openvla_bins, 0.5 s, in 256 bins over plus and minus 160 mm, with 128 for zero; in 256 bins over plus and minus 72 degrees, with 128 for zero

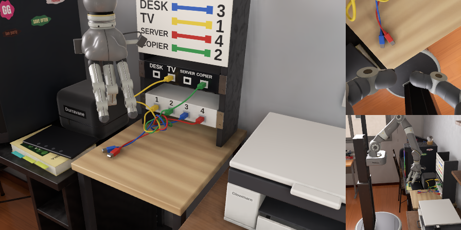R -158 -36 795, 0 91 40, 35 38 -86, 17, tips 0 -21 158, 30 125 157, 0 19 160, -30 124 157. Camera 495, 0 -90 -44

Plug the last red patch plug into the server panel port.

117 183 162 127 72 94 28 128 128 128 128 128 128 128 128 128 128 128 128
